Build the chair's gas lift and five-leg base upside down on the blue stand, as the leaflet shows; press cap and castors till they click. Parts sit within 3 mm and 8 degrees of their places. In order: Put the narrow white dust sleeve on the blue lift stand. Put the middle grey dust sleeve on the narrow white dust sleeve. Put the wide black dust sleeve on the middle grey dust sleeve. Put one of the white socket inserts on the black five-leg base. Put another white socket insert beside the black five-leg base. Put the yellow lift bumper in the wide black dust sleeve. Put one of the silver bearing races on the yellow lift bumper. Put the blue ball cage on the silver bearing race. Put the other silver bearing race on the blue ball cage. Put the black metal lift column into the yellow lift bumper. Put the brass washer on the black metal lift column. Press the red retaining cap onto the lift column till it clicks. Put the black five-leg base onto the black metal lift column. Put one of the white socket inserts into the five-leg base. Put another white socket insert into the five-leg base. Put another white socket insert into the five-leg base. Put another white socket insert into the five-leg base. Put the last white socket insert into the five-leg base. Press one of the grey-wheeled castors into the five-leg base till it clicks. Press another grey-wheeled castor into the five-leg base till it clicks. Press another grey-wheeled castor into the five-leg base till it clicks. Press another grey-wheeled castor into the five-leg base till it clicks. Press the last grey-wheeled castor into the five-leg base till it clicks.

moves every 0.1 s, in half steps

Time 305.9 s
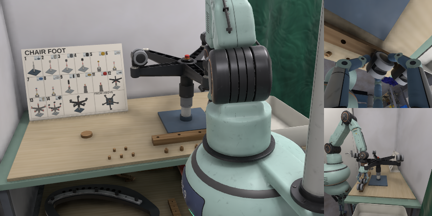C523 R554625508515599496596486522049t500471647i530517647m471517647e536484476

Rt500515494i475486490m524486489
Rt500521490i470484485m530483484
Rt500520491i471485486m529485485
hold
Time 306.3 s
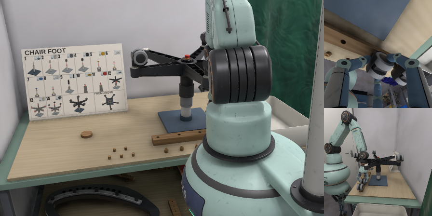C523 R554626508515599496596486522044t500473646i528515646m472514646e536484476

Rm529486486
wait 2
R500480500
R502456498
R514440492
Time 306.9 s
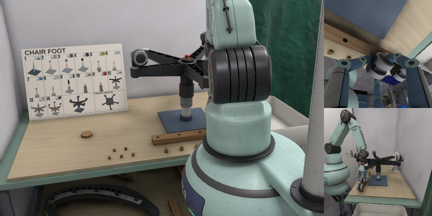C523 R554621508515599496596486523044t500473646i528515646m473515646e536481472

R527430487502500500500
R534418490504500501500
R535410496
R530406505
